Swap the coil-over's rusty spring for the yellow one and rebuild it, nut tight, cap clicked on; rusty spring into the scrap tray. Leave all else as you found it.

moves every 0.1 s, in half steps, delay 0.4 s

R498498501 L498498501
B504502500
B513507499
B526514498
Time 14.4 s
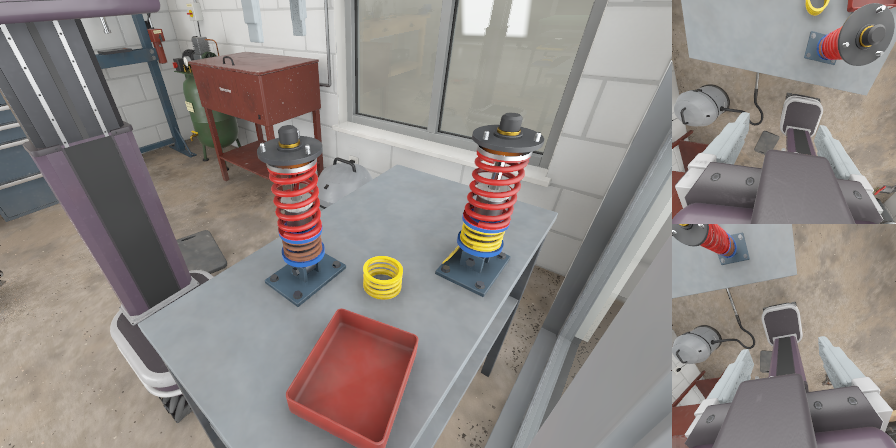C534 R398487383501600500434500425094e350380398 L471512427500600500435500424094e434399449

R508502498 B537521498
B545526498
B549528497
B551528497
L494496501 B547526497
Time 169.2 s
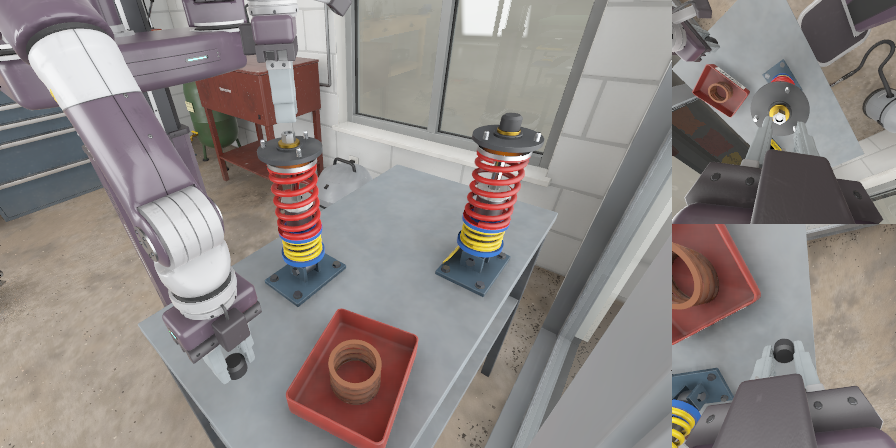C534 R460595316501600500434500425029e424490348 L479532379500600500490500600032e455427422

R513404550501488502500 L507490544502464499500
R514408556501486502500 L509492543502464499500
R517410562501484502500 L508494542500464500500
R520414567503484501500 L506496543500464500500
R522420573503482501500 L507498544502466499500
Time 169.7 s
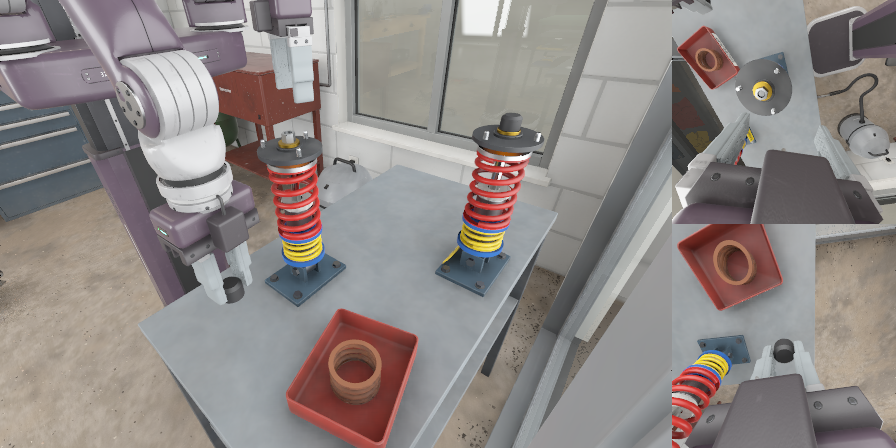C534 R463567325501600499440500420029e423462355 L481527390500600499457500590094e454421431

R522424577501480502500 L507500544502466499500
R524430581501478502500 L506500543500464500500
R524436585503478501500 L507500540500464500500
R525444590503476501500 L507500540500464500500
R526458592501474502500 L504500535502470499500
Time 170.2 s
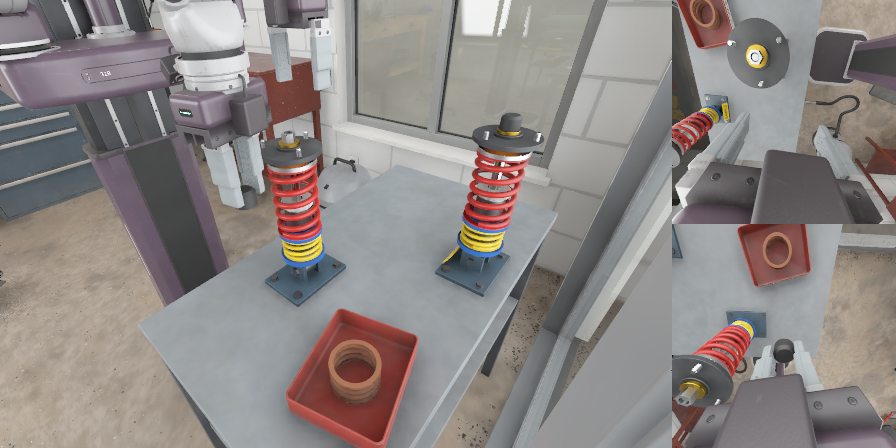C534 R468544343500600499453500412029e421443367 L483527402500600500429500570094e454418438

R528474592500474500500 L502500527502476499500
R523496575502480499500 L501500518500486500500
R512518544502488499500 L500500507501494502500
R504522519
R500512504
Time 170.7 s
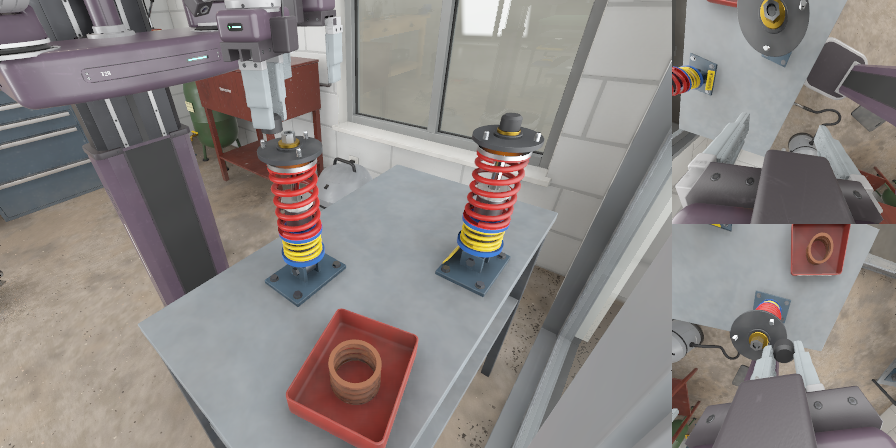C534 R476530367500600499473499404029e420434382 L485527412500600500410500544094e454416444

hold
hold
hold
hold
hold
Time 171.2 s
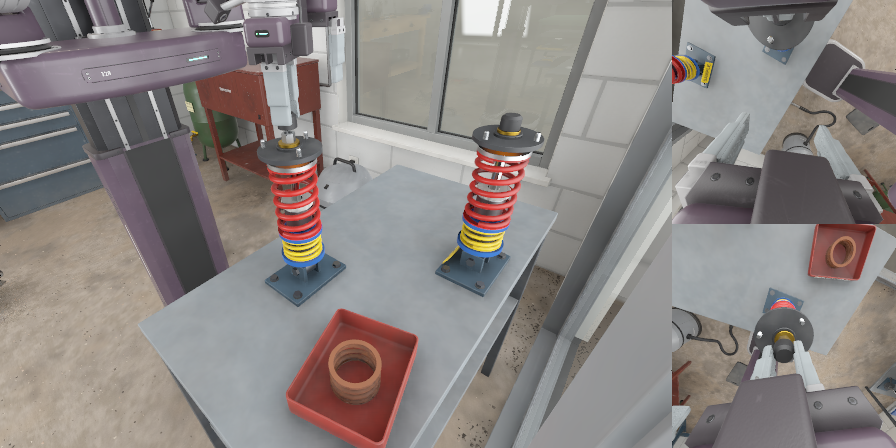C534 R478533376500600500481500402029e423435387 L486527414499600500408499540094e454416444

hold
hold
R496498500 L497498499
hold
R497498499 L496498500
hold
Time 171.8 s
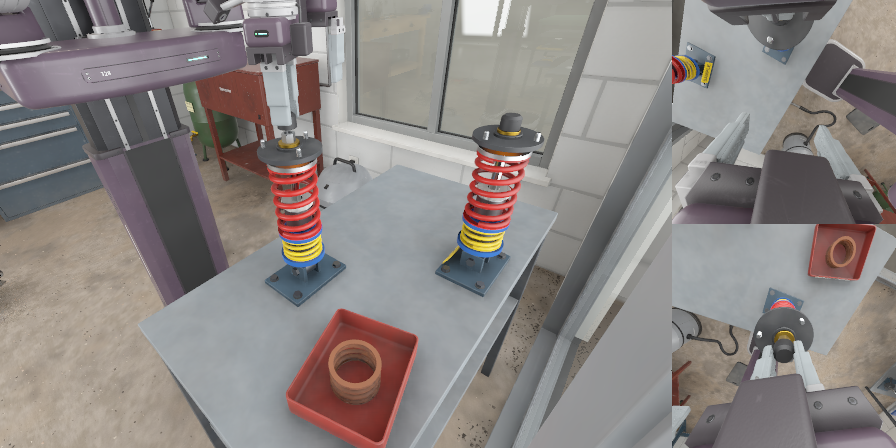C534 R478533376500600500481500402029e423435386 L485527414499600500408499540094e454416444

hold
R497508499
R498518501
R498520501
R498516501
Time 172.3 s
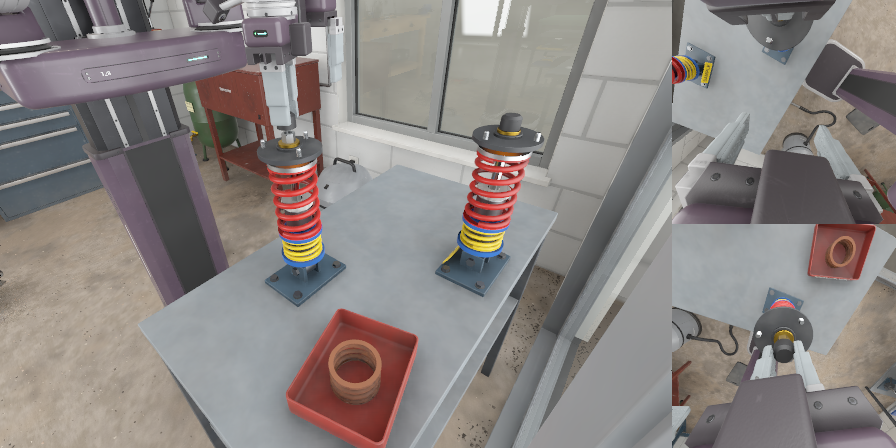C534 R478533375500600500481500402029e423435386 L485527414499600500408499540094e454416444

R497508499
R497502499
hold
hold
R498506501
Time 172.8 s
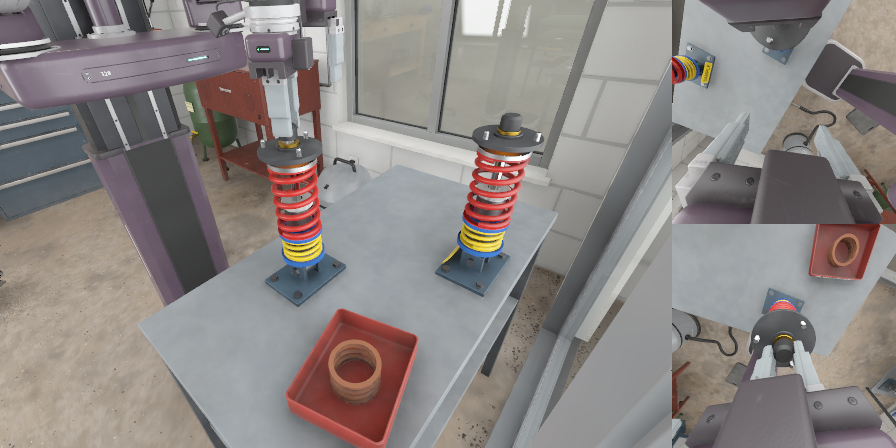C534 R478538375500600500481500402029e424437386 L485527414499600500408499540094e454416444

R498514501
R497522499
R497532499
R497534499
hold
hold
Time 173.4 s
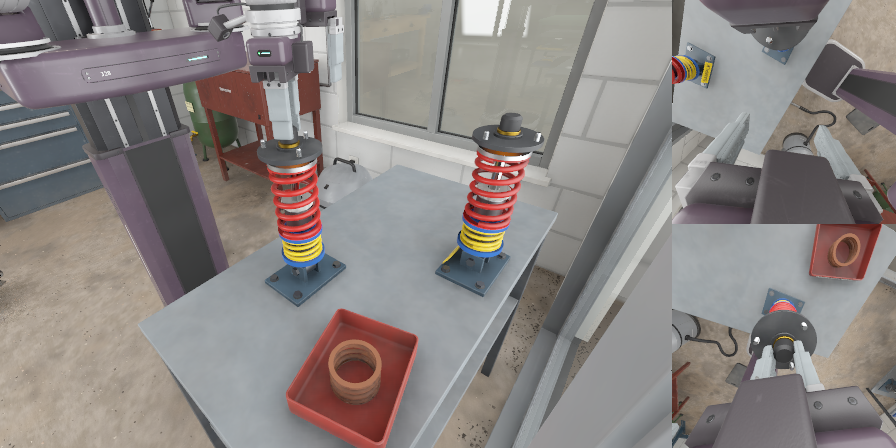C534 R478538376500600500481500402029e425438386 L485527414500600500408499540094e454416444

hold
hold
R496516498
R497508499
R497500499
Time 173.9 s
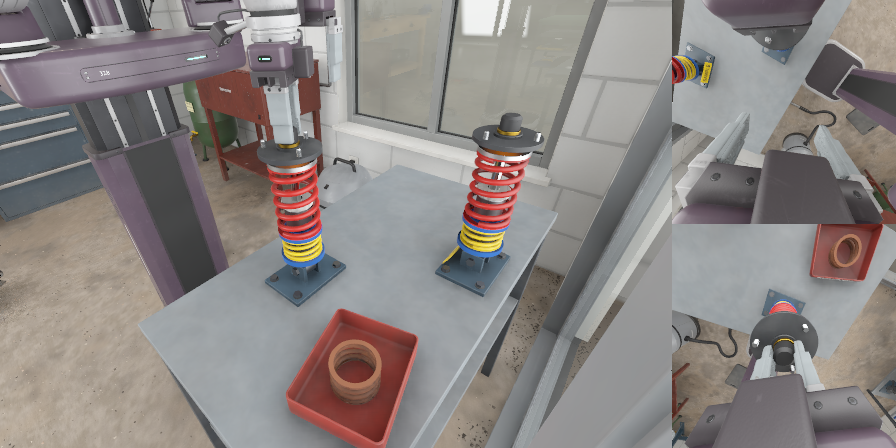C534 R479540376501600500481500402029e426439386 L485527414500600500408500540094e454416444

R497494499
R497492499
hold
hold
R497492499500500500514
hold
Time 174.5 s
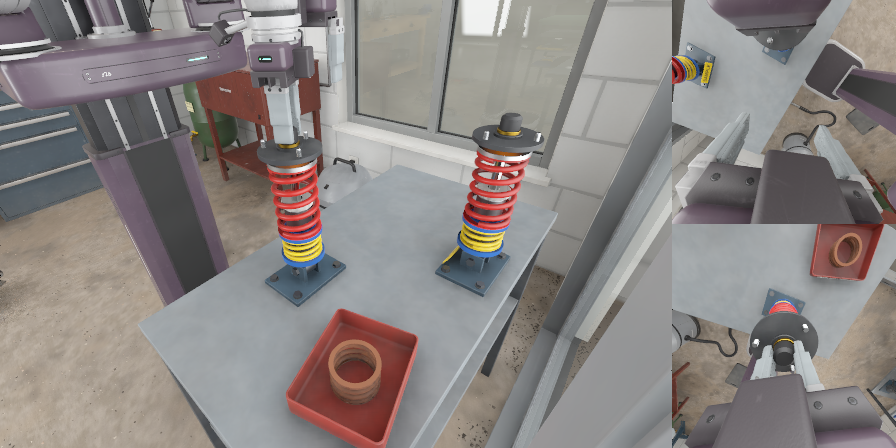C534 R479540376500600500481500402029e425439386 L485527414499600500408499540094e454416444

L497500499
hold
R498486501
R498460501
R482442497500502500540
R456436491500504500540
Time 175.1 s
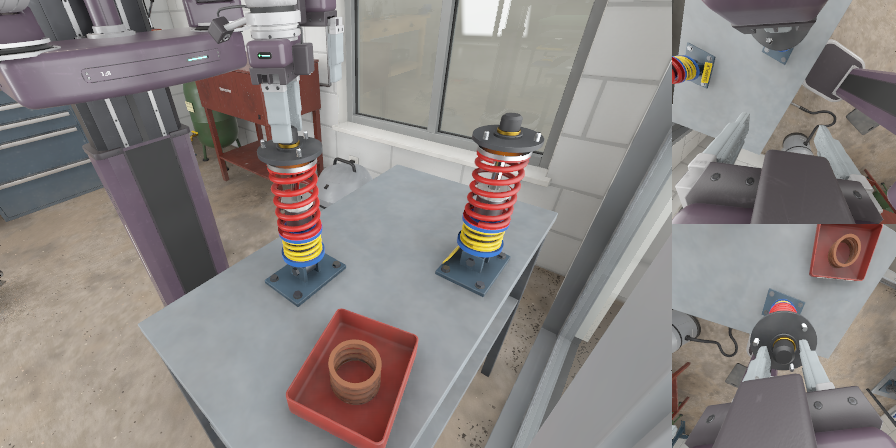C534 R478539375500600500481500402043e425438386 L485527413500600500408499540094e454416444

R428448484500508500540
R406468478501512502518
R394488474501516502500
R392500473499518503500
R401508477499518503500
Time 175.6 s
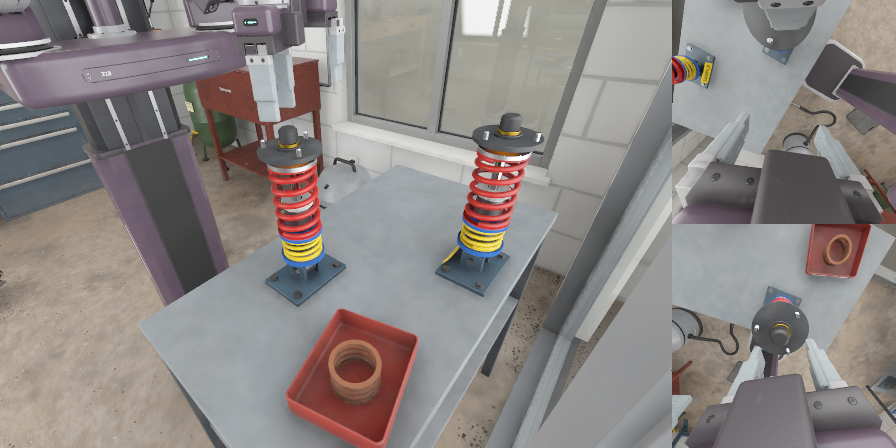C534 R475528375501600500480500402076e419431386 L485527413499600500408499540094e454416444

R423510483499514503500
R450506490499510503500
R477502497
R493502500
hold
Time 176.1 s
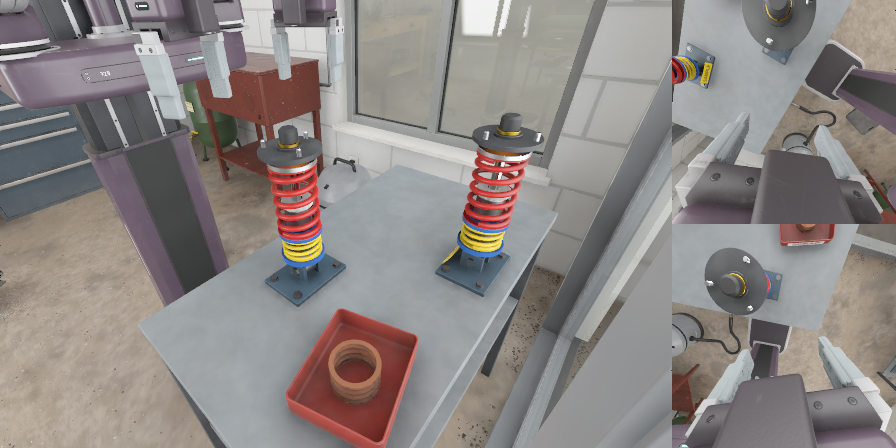C534 R448525368501600500466500406094e400421385 L485527413499600500408499540094e454416444

R498498501500500500500
hold
hold
hold
R498500501
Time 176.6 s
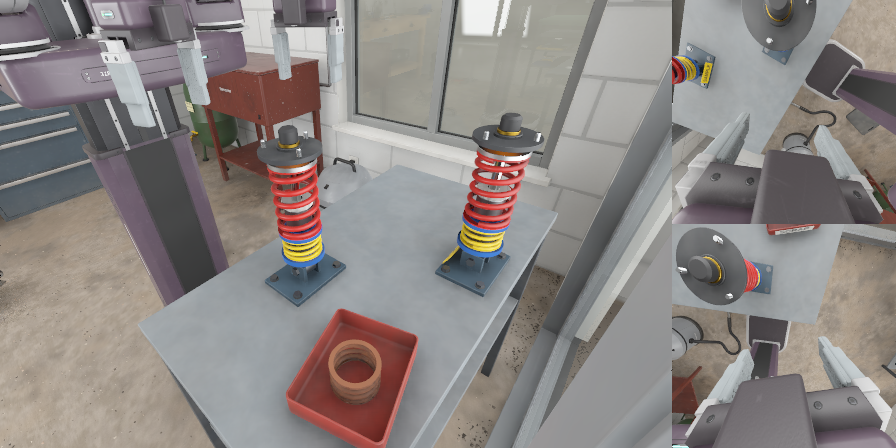C534 R442526366500600500462500408094e397420385 L485527413499600500408499540094e454416444

hold
hold
hold
hold
hold
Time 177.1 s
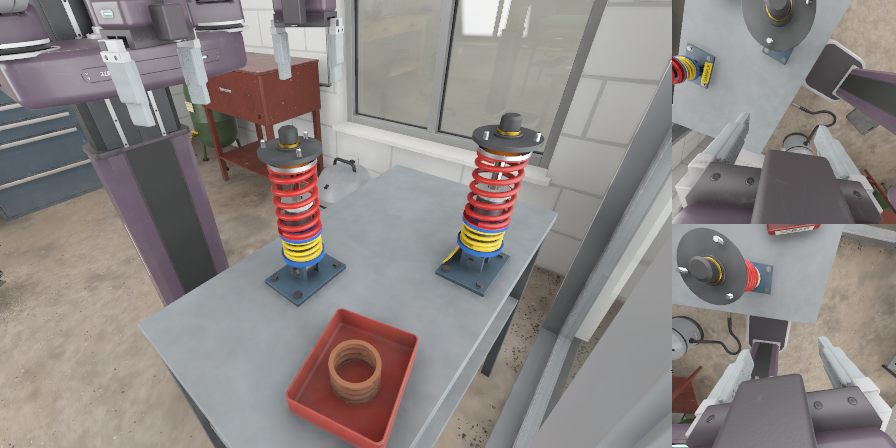C534 R442526366500600500462500408094e397420385 L485527413500600500408499540094e454416444

hold
hold
hold
hold
hold
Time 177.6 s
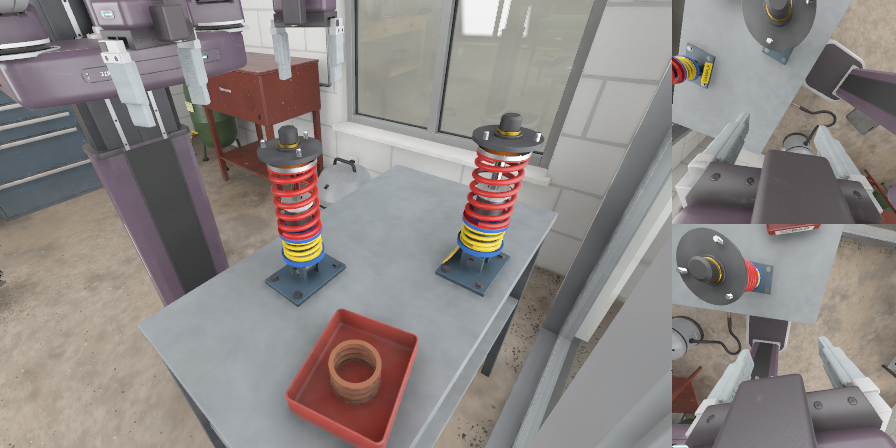C534 R442526366500600500462500408094e397420385 L485527413499600500408499540094e454416444

done
